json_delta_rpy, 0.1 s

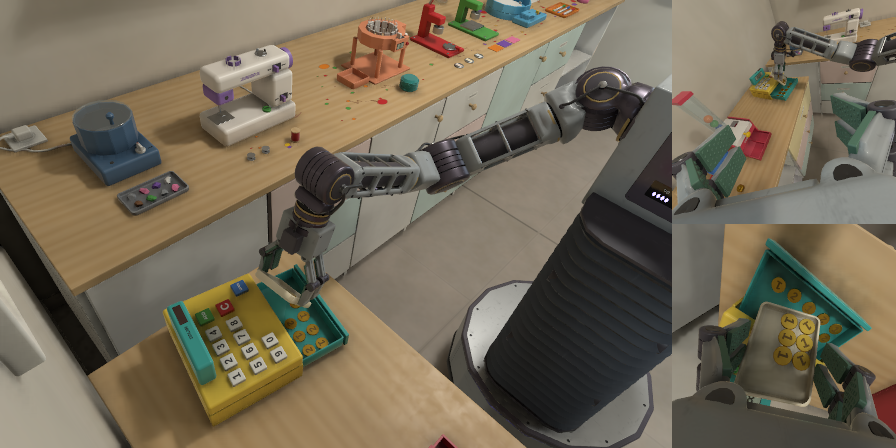R 735 -455 129, 32 0 -95, -14 99 -5, 89. L 458 81 382, 39 -79 -47, -90 -44 -1, 112. Camera 1072 -66 818, -53 -45 -72, -71 70 8

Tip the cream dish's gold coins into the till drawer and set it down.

{"right": {"position": {"x": 1.7, "y": -1.3, "z": -3.1}, "rotation": {"roll": 1.0, "pitch": 0.1, "yaw": -1.3}, "grip": 0.71}, "left": {"position": {"x": 0.0, "y": 0.1, "z": 0.0}}}
